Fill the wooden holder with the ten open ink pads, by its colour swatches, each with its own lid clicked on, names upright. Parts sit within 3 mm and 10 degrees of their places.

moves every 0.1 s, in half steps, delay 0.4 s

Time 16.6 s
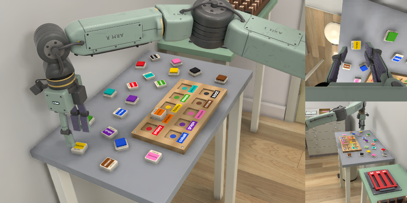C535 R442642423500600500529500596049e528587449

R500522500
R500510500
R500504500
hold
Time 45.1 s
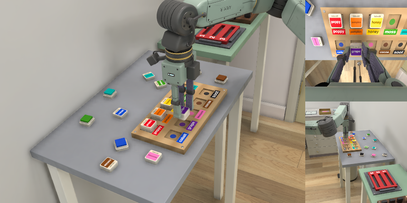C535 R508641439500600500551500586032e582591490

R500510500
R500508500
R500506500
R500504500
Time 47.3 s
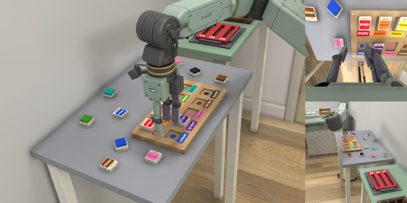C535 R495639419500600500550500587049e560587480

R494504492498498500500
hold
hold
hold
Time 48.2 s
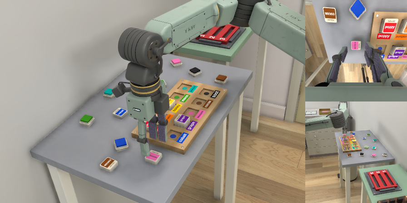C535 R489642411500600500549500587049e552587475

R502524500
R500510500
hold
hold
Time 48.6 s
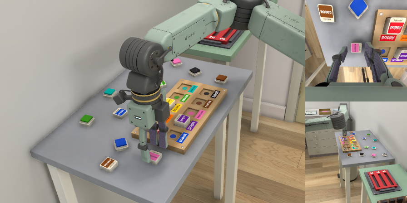C535 R489649410500600500549500587049e551592476

hold
hold
hold
R500478500
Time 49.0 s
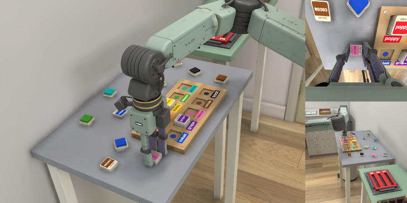C535 R489651410500600500549500587032e551593476

R500456504500498500500
R504444524500492500500
R510446550502486500500
R516460576500482500500
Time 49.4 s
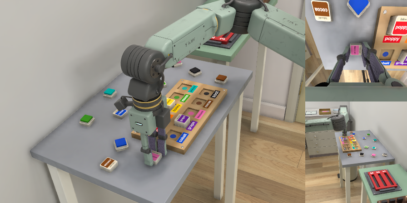C535 R489651410500600500549500587032e551592476

R519478594500480500500
R521492604500480500500
R521498608502480498500
R521502602500480498500
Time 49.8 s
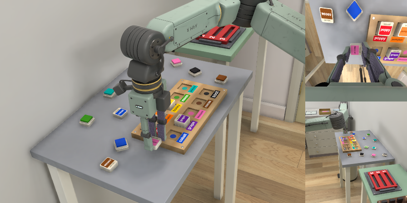C535 R490640417500600500543500590032e558588479

R519502602500480500500e558522526
R521500608502478500500
R521500604502478500500e558496516
R521500606502480500500e556478510
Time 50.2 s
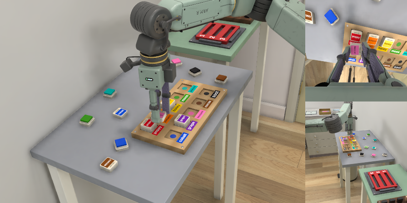C535 R495638439500600500529500596032e572590487

R519500604500480500500e548486508
R519500602500480500500e540502508
R521500604502480500500e536510508
R521500602502480500500
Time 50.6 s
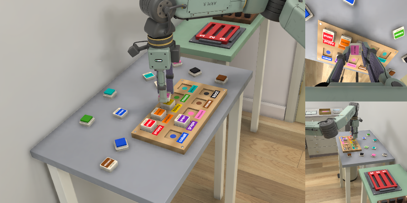C535 R499638461500600500514500599032e585591490

R521500604502478500500
R521500606500478500500
R521500604500480500500
R519500604502480500500
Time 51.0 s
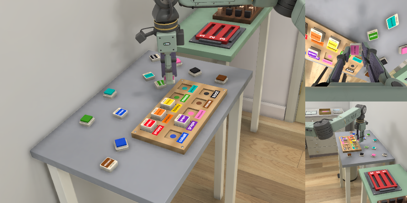C535 R503638483500600500500500600032e593592492

R519500602502478500500
R517500588502478500500
R514500570502480500500
R508500544502484500500
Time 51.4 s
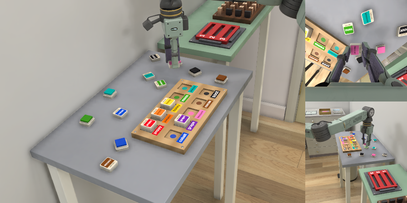C535 R508638506500600499484501599032e595593493

R504500526502488500500
R500500510
hold
hold
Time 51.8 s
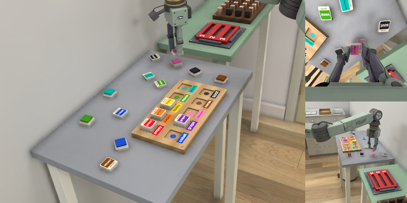C535 R511638522500600499471501596032e594593492

hold
R500500500
hold
hold
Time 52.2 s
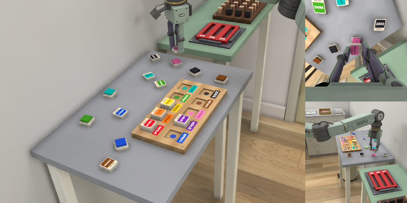C535 R511638525500600500466500594032e594593492

R494516498
R488532498500498500500
R488540498
R494534498
R500528498
R500520500
R500514500
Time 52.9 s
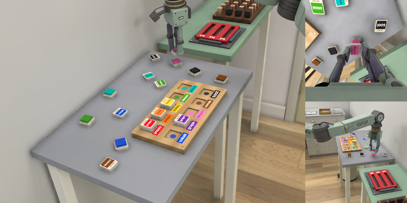C535 R510642525501600500465500594032e593596493

R500514500
R500520500
R500526500
R500536500
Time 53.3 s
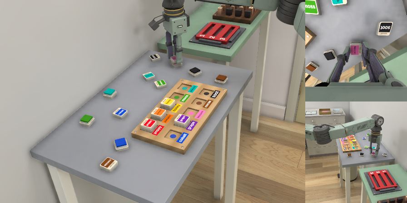C535 R509648524500600500465500594032e593598493

R500546500
R500546500
hold
hold
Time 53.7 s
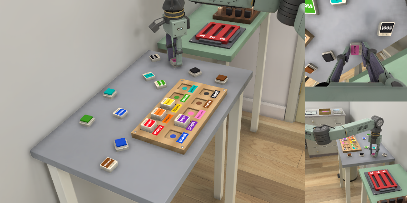C535 R509649524500600501465499594032e593599493

R500500500
R500456496498498500500
R502434476500492500500
R508436448500484500500
R507464420500476500500
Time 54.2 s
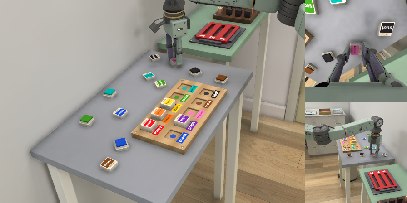C535 R509649524500600501465499594032e593599493

R505482400498474500500
R507492390498474500500e526478498
R509498388498474498500e522474496
R509502390498476498500
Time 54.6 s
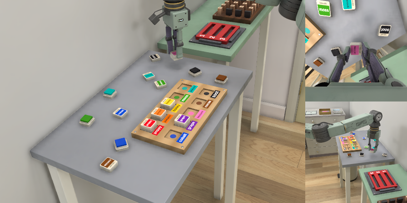C535 R510639517500600501458499591032e597593493

R507502388498474500500
R507500388498474500500
R509498390498474500500
R509500388498474500500
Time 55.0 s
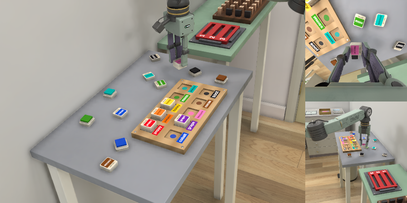C535 R512637494500600501441499581032e602589492

R507502390498474500500
R505504404498474498500
R506504424498476498500
R504502452498480500500
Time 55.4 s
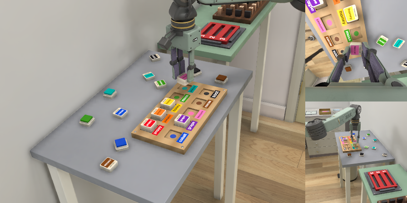C535 R514637471500600501427499569032e601588492

R502502470500486500500
R500500488500494500500
hold
hold
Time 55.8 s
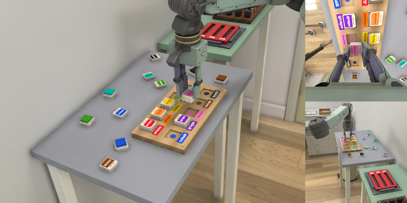C535 R515638454500600500417500556032e596588492

hold
hold
R500518500
R500532500
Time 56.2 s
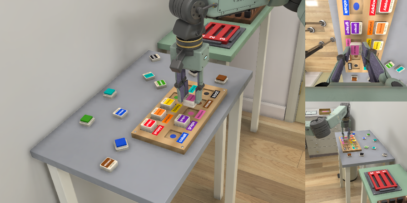C535 R515638450500600500414500551032e595588491

R500534500
R498526500
R500520500
R500514500
R500510502
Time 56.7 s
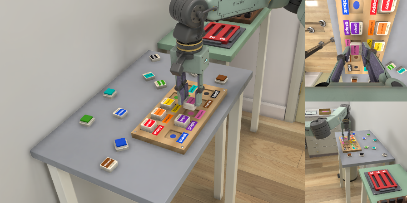C535 R515642450500600500414500551032e595590492

R500510500
hold
hold
R500502500500500500510
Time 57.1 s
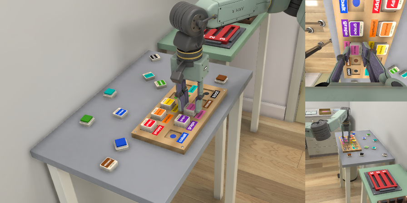C535 R515646450500600500414500551032e595592492

R500502500500500500509
R500500500
R500496500
R500478500
R498462502500498500500
R490462518502486500500
R480476538504474498511
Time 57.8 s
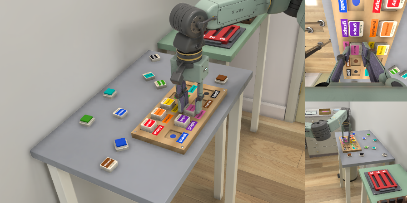C535 R515646450500600500414500551032e595592492

R468488560504468496500
R460496572506466498500
R457498580506464498500
R455498584508462500500
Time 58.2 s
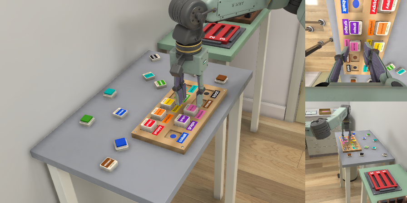C535 R514640453500600501411499545041e594589492

R457500584508462500500
R457502582508462500500
R457500580508464500500
R457500582508464502500
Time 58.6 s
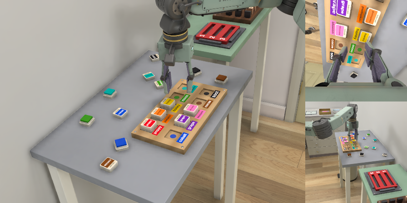C535 R506639468502600505402501521049e590590491

R457504580508464502500
R457508580508464502500
R460512568508464504500
R468514558508464504500
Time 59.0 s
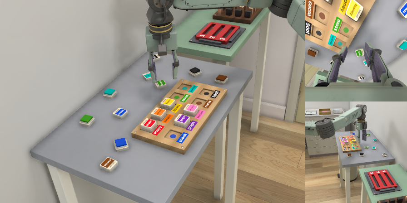C535 R496639486500600510400501494049e584591490

R480514536508472504500
R488510520506480502500
R494504508502488502500
hold
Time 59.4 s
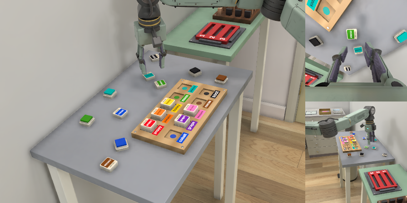C535 R489640500496599513404500471049e580592490

hold
R500500500
hold
hold
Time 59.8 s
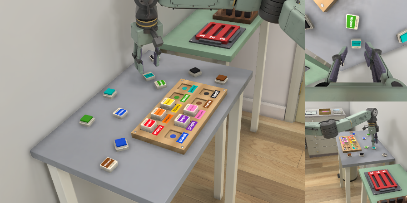C535 R486642505493599515410500455049e580594490

R500518500
R502536500
R502542500
R500536500500500500474
R500524500
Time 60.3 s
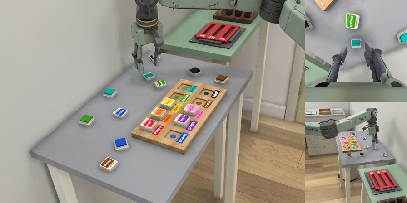C535 R486643505492599515410500456049e580594490

hold
R500502500
hold
hold
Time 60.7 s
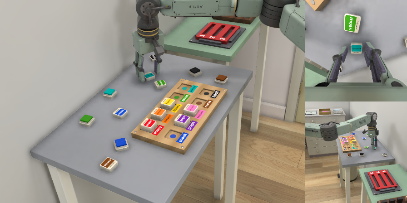C535 R486651505492599515410500456042e580598490

R500478498
R498456498
R486442490502488500500
R470446478500476500500
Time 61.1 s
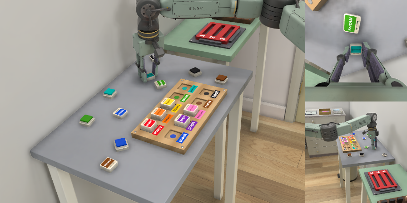C535 R486651505492599515410500456032e580598490

R452462464500470500500
R440478456500468500500
R436492454500468500500
R436498452500466500500
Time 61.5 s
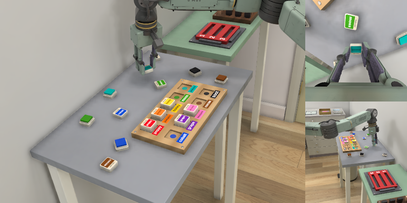C535 R483641503491599515414500448032e578593489

R434500452500466502500
R438500454500466502500
R446500460500466502500
R456500466502468500500
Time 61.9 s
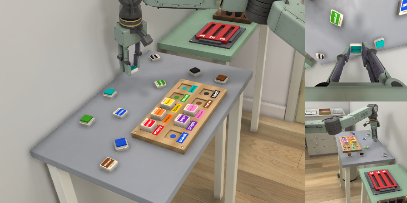C535 R470638493488599512429500429032e566592484

R472500480502476500500
R484500488500482500500
R494500496498490502500
hold
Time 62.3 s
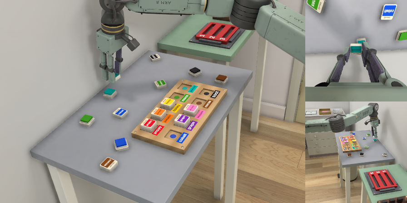C535 R458638485486599509448500414032e556592479

hold
hold
hold
R500518500
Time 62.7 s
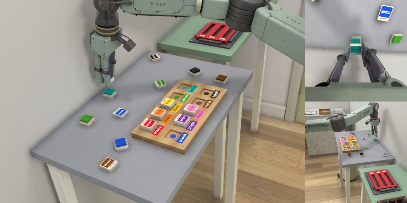C535 R456638483484598507456500410032e555593478

R500534500
R500540500
R500532500
R500526500
R500520500
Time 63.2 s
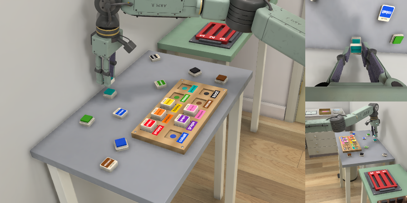C535 R456640483484598507456500410032e555593478

R500516500
R500514500
R500518500
R500526500
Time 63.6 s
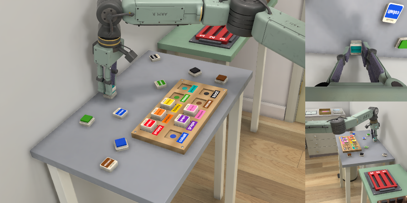C535 R456647483484598507456500410032e555597479

R500538500
R500548500
R500550500
hold
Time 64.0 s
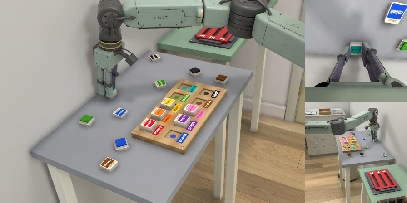C535 R456649483483598508456500410032e556598480

hold
R500502500e498504500
R502460500e496480496
R522434500e514468506
R550432498500502500500e540470520
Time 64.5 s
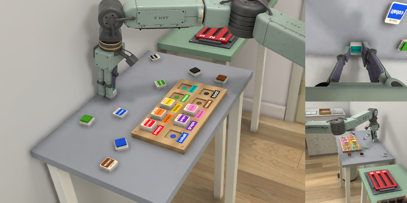C535 R456649483483598508456500410032e556599480

R576464500500504500500
R592484499500504498500
R604492497
R604496497498502498500
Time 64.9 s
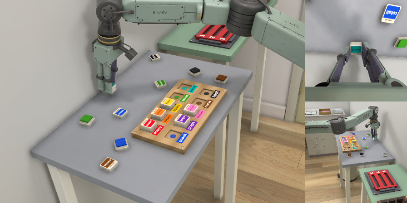C535 R459640483484598508456500410032e559594481

R602502497498504498500
R604502497
R604502497500504498500
R600502497
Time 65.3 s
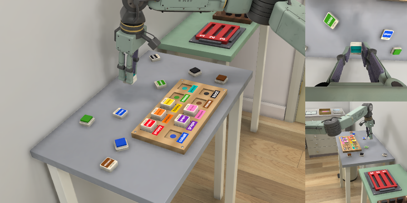C535 R478637483484598509454500411032e579593489

R590504497498504498500
R570502498
R546502498
R526504500500502500500
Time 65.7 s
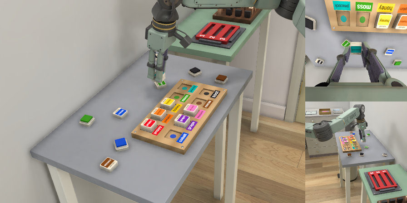C535 R497637482484598509452500412032e594593492

hold
R504502500
hold
hold
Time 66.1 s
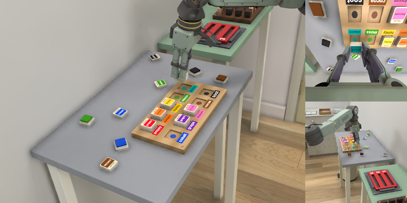C535 R513637482485598509450500413032e610595493

hold
R500514500
R500530500
R500534500
R500526500
R500518500
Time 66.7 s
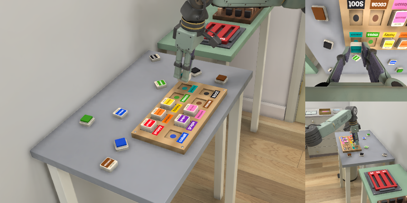C535 R514638482485598509449500414032e610595493

R500514500
R500510500
R500508500
R500506500e498508500
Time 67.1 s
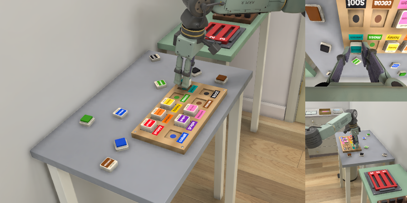C535 R514644482485598509449500414032e611598493

Re498506500
hold
hold
R500502500500500500510
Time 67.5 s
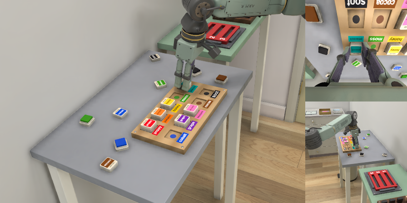C535 R514646482485598509449500414032e611599493

R500500500500500500509
R500498500
R500492500
R500478500
